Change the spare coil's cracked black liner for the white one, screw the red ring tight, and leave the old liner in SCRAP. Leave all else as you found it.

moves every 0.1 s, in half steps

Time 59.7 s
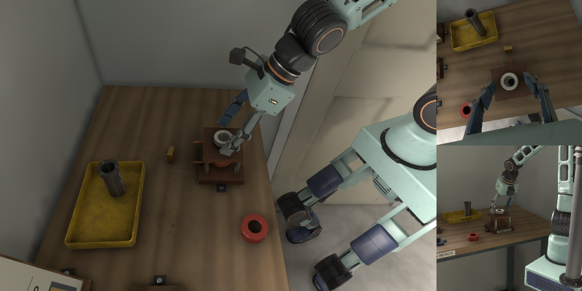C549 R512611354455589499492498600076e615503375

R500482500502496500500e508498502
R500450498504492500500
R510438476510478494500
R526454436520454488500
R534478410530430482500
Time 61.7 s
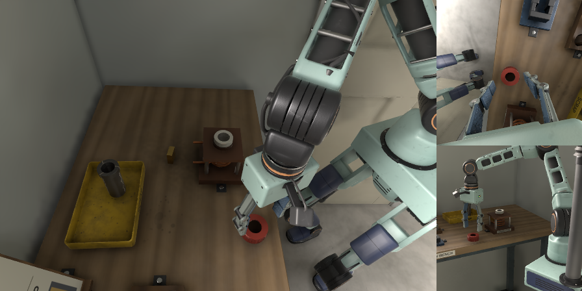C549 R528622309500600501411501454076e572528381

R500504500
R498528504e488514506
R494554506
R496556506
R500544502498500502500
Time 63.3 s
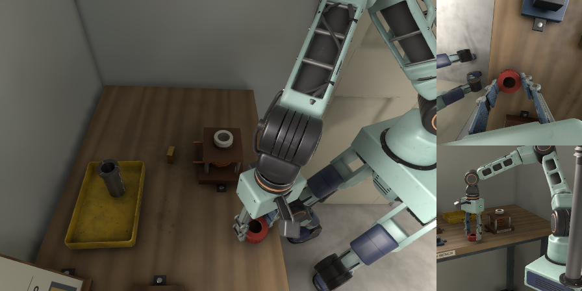C549 R528634310499600500411500454055e568532381

R500450500500498500493
R500420500500492500504e522478508
R500402502500482500500e524480510
R496398508500466500500e522484512
R492396518502448498500e516490518
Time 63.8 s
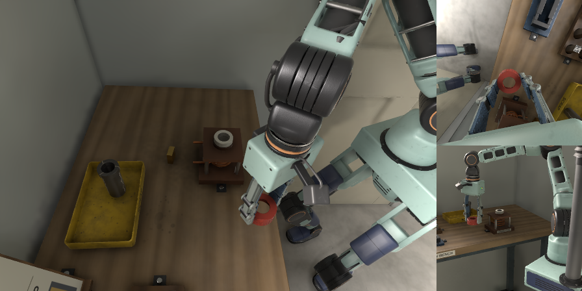C549 R527610311499600500422499437055e574527384

R482414542502436498500e508500530
R472446570500434498500e504514550
R464474592500434500500e502526564
R460492600500432500500
R458500600500434500500
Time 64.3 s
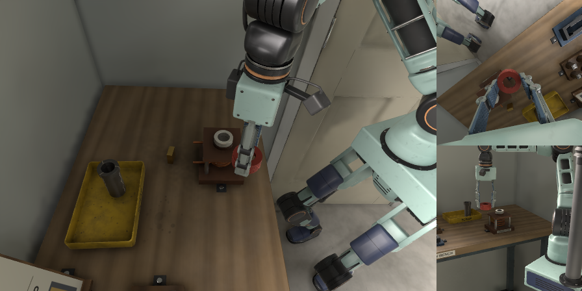C549 R518599333499600500475500403055e575531398

R458502600502434500500
R462506592502444500500
R468514580502458500500
R478524558500474500500e498530532
R488534528e496524522
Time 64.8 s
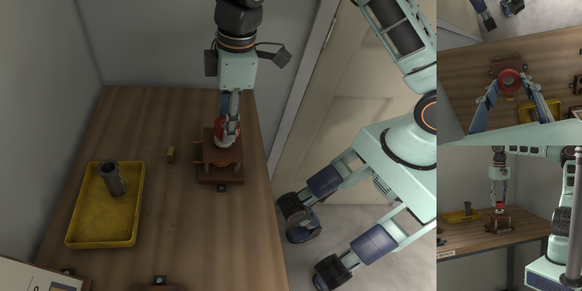C549 R510603354500600500514500401055e576540411

R496530510502498500500
R500514500
hold
R500500500
hold
R500506502
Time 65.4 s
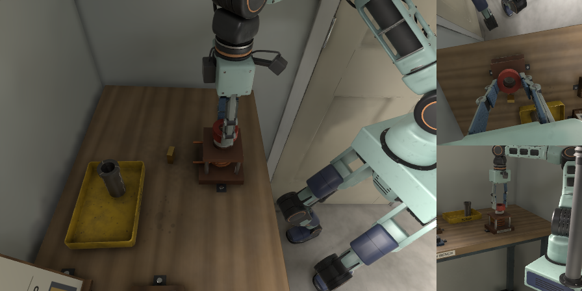C549 R510606354500600501514501401055e575542412

R500514502
R500518500
R498516500500498502500
R500514500
R500514500
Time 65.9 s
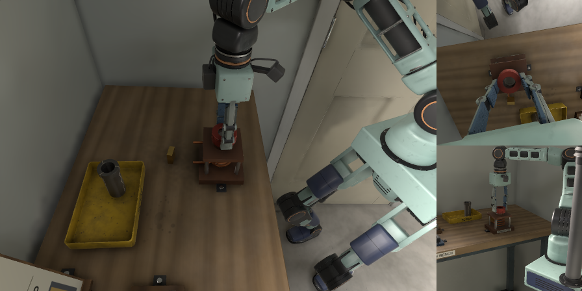C549 R510610354499600501515501401055e575543413

R500510500500506500500
R500506498500518500500
R500506498500534500500
R500506500500552500500e504488494
R502504502500574498500
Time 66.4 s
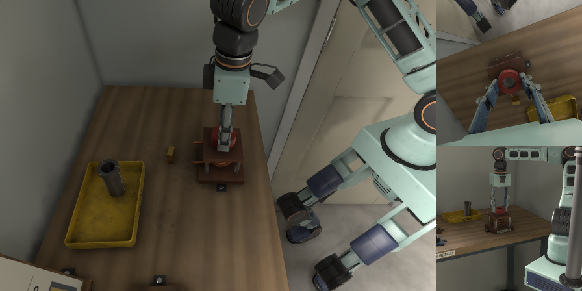C549 R509611354499600501491500400055e576541412

R502504502500594498500
R502504502500606498500e514468478
R502504502502612498500
R504504502502612498500e516466474
R504504502500612498500
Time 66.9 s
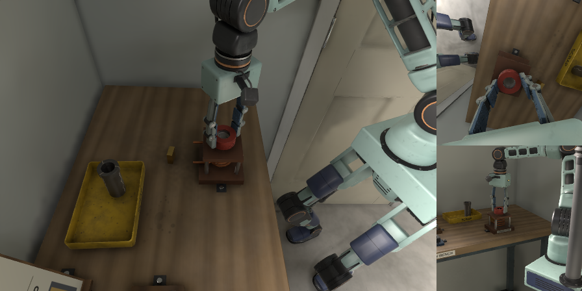C549 R510611354499600501419500442055e580532406

R504504502500612498500
R502504502502612498500e514470468
R502504502502610498500
R502504502502612498500
R502504502502610498500e510474468
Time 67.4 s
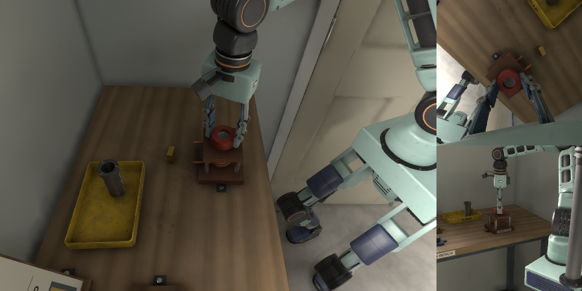C549 R510611354499600500413499550055e584523397

R502504502500610498500
R502504502500612498500
R502504500500612498500e508484466
R502504500500610498500
R502504500500610498500
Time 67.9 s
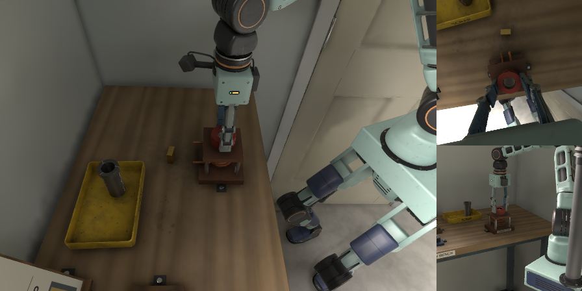C549 R510611354499600501499499600055e587518388

R502504500500610498500e506488472
R502504500500612498500
R502504500500610498500
R502504500500610500500e506490476
R502504500500612500500
